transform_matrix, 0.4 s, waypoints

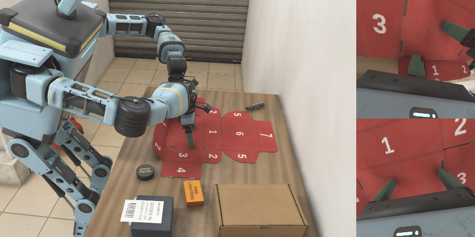R 549 -45 16, 18 0 -98, -2 -100 0, 109. L 467 83 40, -1 -30 -95, -2 -95 30, 0. Base. Camera 560 -1042 799, -6 82 -58, 100 7 1
right matrix: 0.983 -0.018 0.183 0.549 -0.018 -1.000 -0.003 -0.045 0.183 0.000 -0.983 0.016; gripper: 0.109
left matrix: 1.000 -0.023 -0.009 0.467 -0.025 -0.954 -0.298 0.083 -0.001 0.298 -0.955 0.040; gripper: 0.000
base: 0.000 0.000 0.000

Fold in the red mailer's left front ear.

right matrix: 0.985 -0.011 0.173 0.547 -0.010 -1.000 -0.005 -0.047 0.173 0.003 -0.985 -0.005; gripper: 0.110
left matrix: 0.999 -0.027 0.026 0.513 -0.022 -0.985 -0.169 0.142 0.030 0.168 -0.985 0.052
